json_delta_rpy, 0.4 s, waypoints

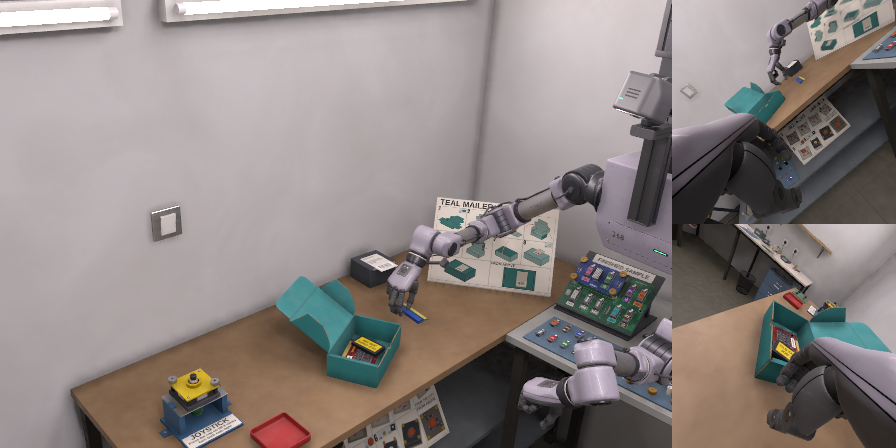R 474 -468 87, 2 -1 -100, 98 21 2, 31, tips 15 24 125, 23 70 125, 5 70 125, -11 40 66, -27 38 59. L 556 97 116, 1 -17 -99, -3 98 -17, 22, tips 15 -21 124, 23 -72 125, 5 -44 74, -11 -40 66, -27 -38 59. Base. Camera 1635 817 1119, -53 -75 -40, -82 57 2

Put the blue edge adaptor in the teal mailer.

{"right": {"position": {"x": -9.6, "y": 4.4, "z": 1.1}, "rotation": {"roll": 0.5, "pitch": -0.1, "yaw": 0.5}, "grip": 0.63, "thumb": {"thumb_x": 0.0, "thumb_y": -15.0, "thumb_z": 0.0}, "index": {"index_x": 1.5, "index_y": 15.3, "index_z": 0.1}, "middle": {"middle_x": 0.0, "middle_y": 15.0, "middle_z": 0.1}, "ring": {"ring_x": -0.1, "ring_y": 0.0, "ring_z": 0.1}, "little": {"little_x": -0.3, "little_y": -0.1, "little_z": -0.4}}, "left": {"position": {"x": 0.6, "y": 0.3, "z": 0.3}, "rotation": {"roll": 0.1, "pitch": -0.1, "yaw": 0.0}, "thumb": {"thumb_x": -0.1, "thumb_y": 0.2, "thumb_z": -0.9}, "index": {"index_x": 0.0, "index_y": -0.5, "index_z": -0.2}, "middle": {"middle_x": 0.0, "middle_y": 0.1, "middle_z": -0.4}, "ring": {"ring_x": 0.0, "ring_y": 0.0, "ring_z": 0.1}, "little": {"little_x": -0.1, "little_y": 0.0, "little_z": 0.1}}, "base": {"forward": 0.1, "left": 0.0, "turn_left": 0.0}}
